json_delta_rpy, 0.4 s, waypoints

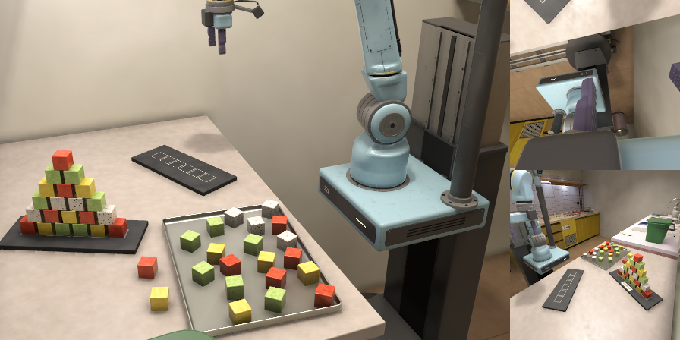R 438 -161 1175, 0 0 -100, 0 -100 0, 72. Base. Camera 862 1171 1543, -32 -83 -45, -93 36 0

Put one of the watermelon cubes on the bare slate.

{"base": {"forward": 0.0, "left": 9.1, "turn_left": 0.0}}
